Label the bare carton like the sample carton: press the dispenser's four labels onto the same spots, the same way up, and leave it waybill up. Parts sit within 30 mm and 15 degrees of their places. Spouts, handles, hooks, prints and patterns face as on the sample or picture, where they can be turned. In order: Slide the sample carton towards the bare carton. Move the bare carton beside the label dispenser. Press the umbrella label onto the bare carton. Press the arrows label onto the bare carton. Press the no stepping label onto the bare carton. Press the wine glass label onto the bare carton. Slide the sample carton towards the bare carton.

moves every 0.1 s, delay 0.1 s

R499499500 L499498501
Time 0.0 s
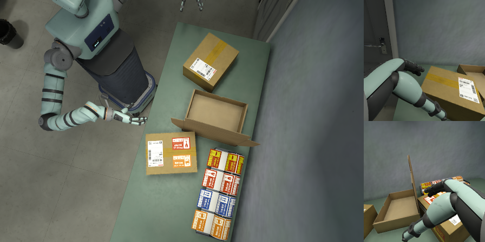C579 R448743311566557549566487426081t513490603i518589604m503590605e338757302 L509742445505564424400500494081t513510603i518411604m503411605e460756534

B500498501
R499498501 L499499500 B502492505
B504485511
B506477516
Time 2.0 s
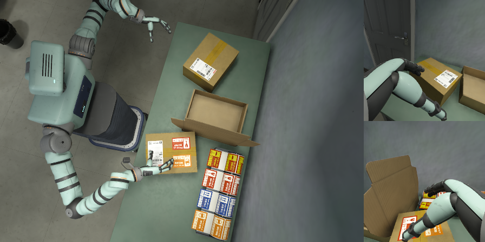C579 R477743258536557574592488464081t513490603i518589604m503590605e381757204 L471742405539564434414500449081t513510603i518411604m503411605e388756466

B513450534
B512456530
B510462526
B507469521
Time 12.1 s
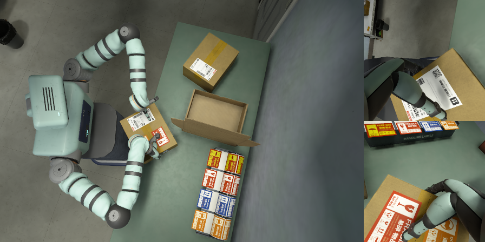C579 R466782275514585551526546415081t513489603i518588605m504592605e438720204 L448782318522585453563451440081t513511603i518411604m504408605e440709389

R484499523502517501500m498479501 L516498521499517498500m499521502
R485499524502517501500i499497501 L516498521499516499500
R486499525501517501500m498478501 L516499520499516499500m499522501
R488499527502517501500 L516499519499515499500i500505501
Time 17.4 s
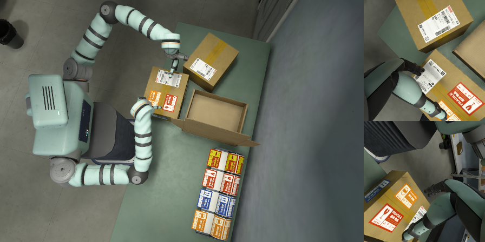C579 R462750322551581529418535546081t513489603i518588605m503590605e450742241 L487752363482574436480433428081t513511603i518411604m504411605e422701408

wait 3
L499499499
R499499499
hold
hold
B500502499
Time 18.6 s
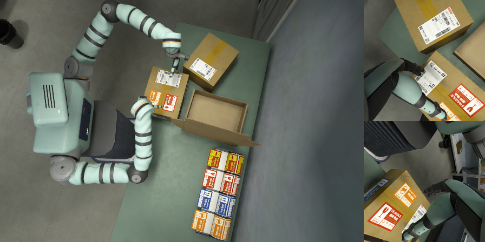C579 R463750324551581529419535547081t513489603i518588605m503590605e450742243 L488752365481575436479434428081t513511603i518411604m504411605e423701411

B503540485
B504546482
B505552479
B505557477
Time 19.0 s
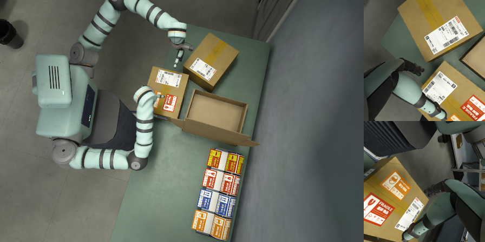C579 R466750338553581526421535551081t513489603i518588605m503590605e449742256 L493752378478575437476433430081t513511603i518411604m504411605e431701424

B506561475
B506565474
B506567474
B507568473
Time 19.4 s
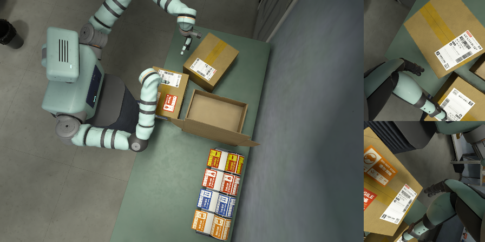C579 R472750357555581522426535557081t513489603i518588605m503590605e449742276 L503752395473575439470433432081t513511603i518411604m504411605e443701445

B507568473
B506568473
B506566474
B506563475
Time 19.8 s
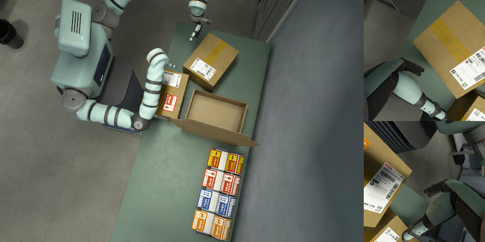C579 R481750378556581517431535563081t513489603i518588605m503590605e450742299 L514752413468574441465433435081t513511603i518411604m504411605e459701468

B506559476
B505554478
B505549481
B504543483
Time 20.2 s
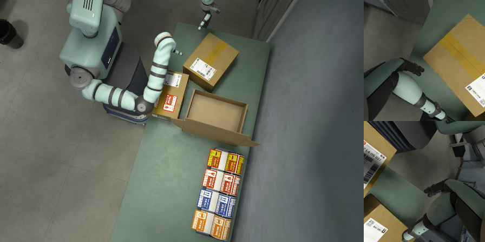C579 R490750395557581513435535567081t513489603i518588605m503590605e453743318 L525752427464574444460433437081t513511603i518411604m504411605e475701486

B503535486
B502527489
B502520492
B501512495
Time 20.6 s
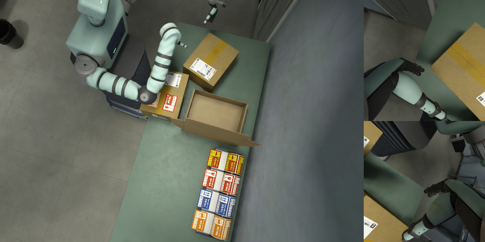C579 R495750404558581510438535570081t513489603i518588605m503590605e456743330 L532752435461574445458433439081t513511603i518411604m504411605e485701497

hold
hold
B500500500
Re499491497
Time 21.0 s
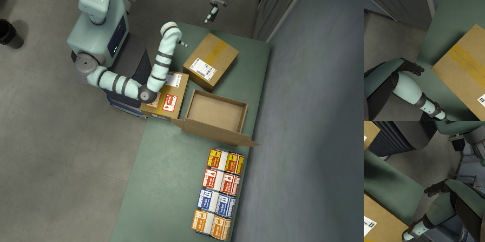C579 R495750404558581510438535570081t513489603i518588605m503590605e456743332 L533752435461575446457433439081t513511603i518411604m504411605e487701499

Re496478489
Re494470486
Re492467486
Re491465489
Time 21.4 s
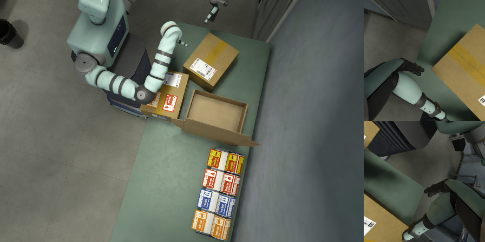C579 R496751405558581510438536570081t513489603i518588605m503590605e455734328 L533752436461574446457433439081t513511603i518411604m504411605e487701499

Re492472493
hold
hold
hold
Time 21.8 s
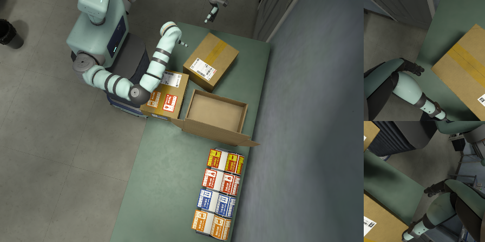C579 R495750405558581510439535571081t513489603i518588605m503590605e452723325 L533752435461574446457433439081t513511603i518411604m504411605e487701499

hold
R504503494504506505500 L504501498501500500500
R510509488509513511500 L510504496503500499500
R516514483512518515500 L516508492503501499500
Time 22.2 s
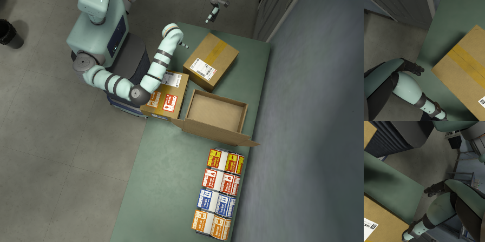C579 R497752403554584510442529576081t513489603i518588605m503590605e452724325 L535753435461575446457434438081t513511603i518411604m504411605e488701498

R520517479515521518500 L520511490503501499500
R520518477516522520500 L521514490503500498500
R519518475516522521500 L520514491
R517517473516522520500 L518514492
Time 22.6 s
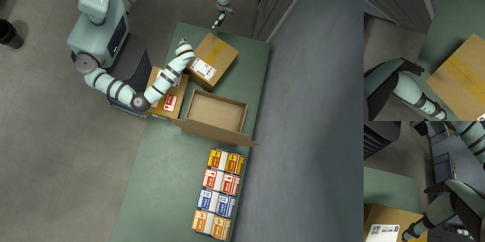C579 R506760394531594516466495594081t513489603i518588605m503590605e451737320 L544759431462578450456437436081t513511603i518411604m504411605e493704489

R516516471517521520500 L518515492
R516516470517521520500 L518517491499500499500
R516518470517521520500 L516519490498500499500
R518522477516519519500 L512521488497500500500
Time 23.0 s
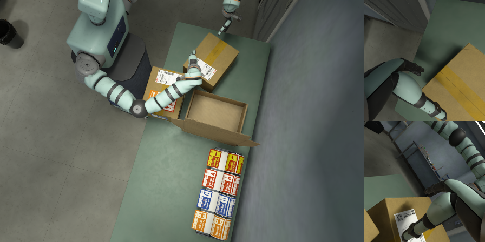C579 R513768382508594534504466594081t513489603i518588605m503590605e447749316 L553767428462577450455437437081t513511603i518411604m504411605e497710480

R519524485515517517500 L509523487497500501500
R515521494511513512500 L504519489497500501500
R510516501507508508500 L500513491
R504508502503504504500 L498505496499500500500
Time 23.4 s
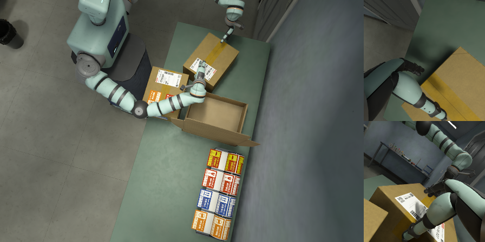C579 R521778377497586552534452581081t513489603i518588605m503590605e446759318 L557776422460575446456433440081t513511603i518411604m504411605e501718474

hold
L498498500
hold
R499499501 L498499499
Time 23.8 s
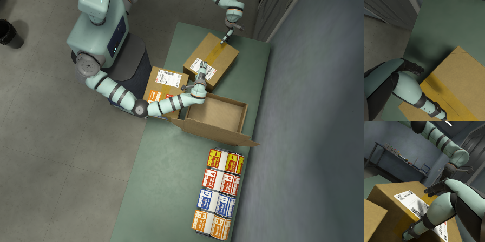C579 R522780377496585553537452580081t513489603i518588605m503590605e446760319 L557777422460574446456433440081t513511603i518411604m504411605e501719473

R501502503 L497502498
R502505505 L495505496
R503505508 L492505493
R504503509 L491503491
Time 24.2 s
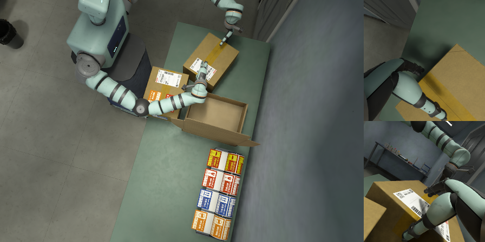C579 R523782379496585553537452580081t513489603i518588605m503590605e447761321 L556779420460574446456433440081t513511603i518411604m504411605e501719473

R504500509 L492501492
R504499508 L492499493
R503499506 L493499493
R502499505t497508503 L494499494i500503501
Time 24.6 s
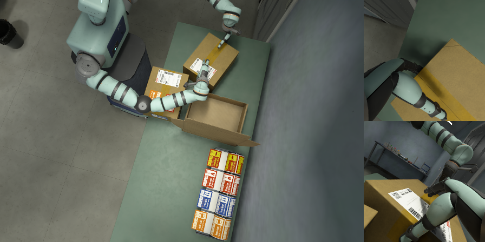C579 R525782382496585553537452580081t515482601i518588605m503590605e450760325 L554780417461575447456434439081t513511603i518407603m504406604e501719473

R501496504t496511504 L495497495i500505502m499506501
R500491503t495514505 L496492496i500506503m499507502
R498479503t495516506 L495481498i500507503m500509502
R495467505t495518506 L492468500i500510504m500511503
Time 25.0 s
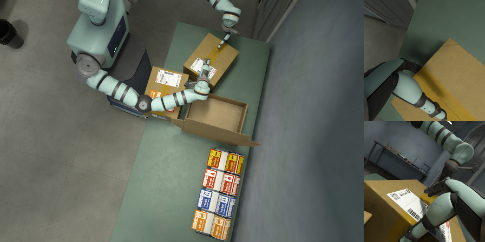C579 R526781383496585553537452580081t515481600i518588605m503590605e450759325 L553778417461575447456434439081t513511603i518405602m503403604e501718472

R492458506t496518506 L489458501i500511504m500513502
R491453505500499499500t496520506 L488453501i500512505m500514503
R491453505 L488453501499499500500i500512504m500514502
R491457503500499500500t501498500 L489456503i501500500m501500500
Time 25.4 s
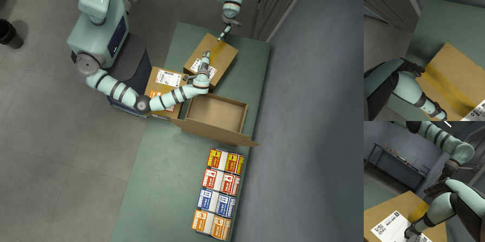C579 R524763385496585552537452580079t510497605i518588605m503590605e451752322 L550760417461575446456434440081t513511603i518415606m503415606e498710474

R487462502501498500500t502492498 L485462504500499501500i500495498m500495499
R481467501501498500500t502491498 L479468504500498501500i500493498m500493499
R474474501500497500500 L471473503500497500500i500494498
R468479500500496500500 L464479503500497500500
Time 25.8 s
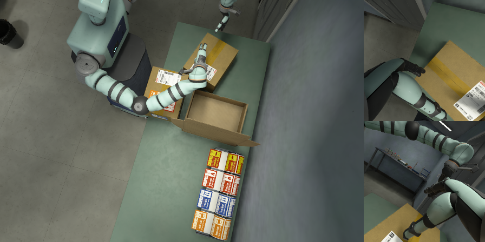C579 R517748385495585553535452581081t512491604i518588605m503590605e450745319 L543745419463575445458433438081t513510603i518414605m503411605e494701479

R462485500501496500500e487506483 L458485503500497501500
R459490499501496500500e484510481 L454490503500497501500
R457493498500496500500e483508481 L452492502500496500500e486491523
R457493498500495500500 L451493502500496501500
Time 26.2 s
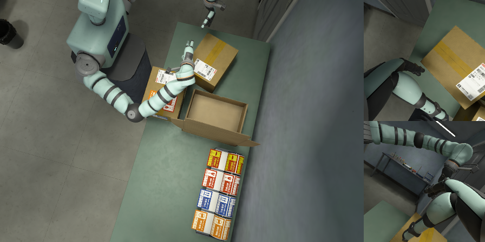C579 R501742385492585552530452582081t512490603i518588605m503590605e443746310 L525740420466575443461433436081t513510603i518412605m503410605e488696490

R457493499500495501500 L450493503500496501500
R457493499500495501500 L451493503500496501500
R459493499501495500500 L454493502500497501500
R463494499501496500500 L458494502500497501500
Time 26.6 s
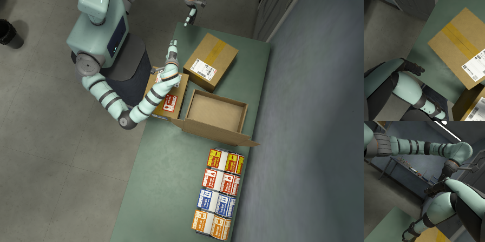C579 R482739384489585551524452584081t512490603i518588605m503590605e435748302 L503737421470574440465433434081t513510603i518412605m503410605e482693499

R472496499500497501500 L469495501
R483497500500498501500 L481496500500499501500
R492498500 L491498500
L497499501
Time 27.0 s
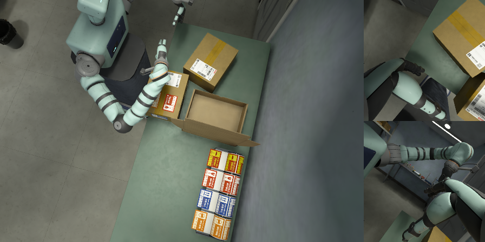C579 R472738384487585551522452585081t512490603i518588605m503590605e430748298 L492735421471574439468433433081t513510603i518412605m503410605e479692503

hold
hold
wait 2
R499499501 L499499500
hold
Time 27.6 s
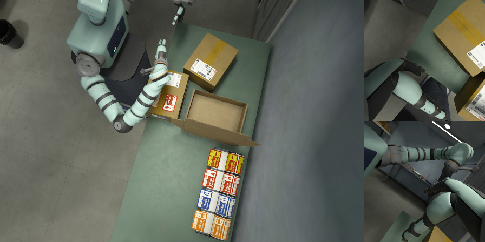C579 R472738384487585551522452585081t512490603i518588605m503590605e429748298 L492735421471574439468433433081t513510603i518412605m503410605e479692503

L499499500
hold
hold
R510505500501501500500 L515502503502501501500
R523512498501502499500 L533506505504502501500e507500489
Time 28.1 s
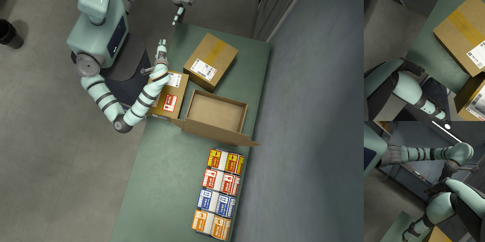C579 R472738384487585552522452585081t512490603i518588605m503590605e429748298 L493736421471574440468433433081t513510603i518412605m503410605e479692503

R535521496501503499500 L547514503505503501500e512502482
R541527495502503499500 L556521501505504500500e517506476
R542527495501503498500 L559525502504503499500e519510474
R541523496501504498500 L559524503503502498500
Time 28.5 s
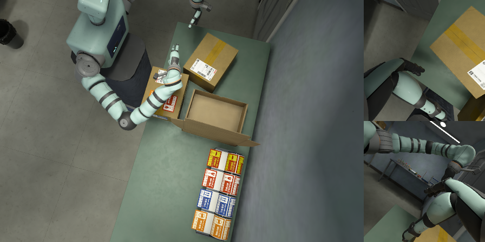C579 R489749382489583554524449583081t512490603i518588605m503590605e434753302 L515744423466578447466437430081t513510603i518412605m503410605e484694496

R539516499501504498500 L559522506501503498500
R538513501501504498500 L558523508499503497500
R538520499502506498500 L554530506497502497500
R537529494503506497500 L547538502495502498500
